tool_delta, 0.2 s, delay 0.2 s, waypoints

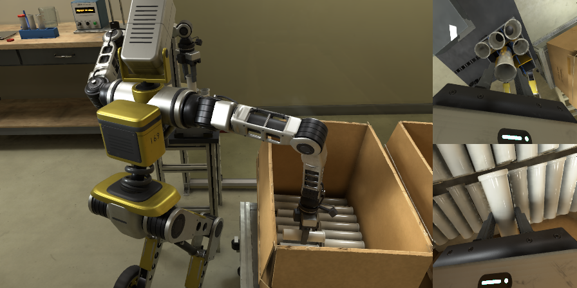R 275 964 930, -8 100 -6, -6 -6 -100, 41. L -136 534 1455, 2 100 2, 68 0 -74, 41. Base. Camera 1483, -2 51 86, 100 4 0

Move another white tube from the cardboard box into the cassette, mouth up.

R504502388505504474487 L504502550501499500487 B500500500
